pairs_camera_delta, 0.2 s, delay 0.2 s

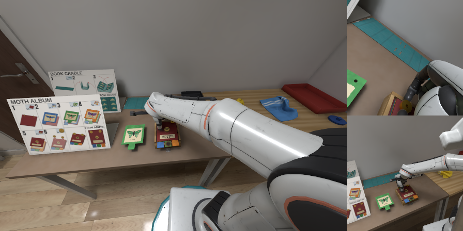R -79 51 711, 1 71 70, -2 -70 71, 10, tips 26 44 154, 25 86 156, 9 64 89, -14 61 79, -31 59 72. Base. Camera 594, 0 -71 -70

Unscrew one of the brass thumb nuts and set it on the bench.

position x=+1 y=-2 z=+0 rotation rx=+0.3 ry=-1.6 rz=-0.2 grip=+4 thumb thumb_x=-1 thumb_y=-4 thumb_z=+0 index index_x=+0 index_y=+2 index_z=+0 middle middle_x=+0 middle_y=-1 middle_z=+1 ring ring_x=+0 ring_y=+0 ring_z=+0 little little_x=+1 little_y=+0 little_z=+0 | base forward=+0 left=+0 turn_left=+0.0
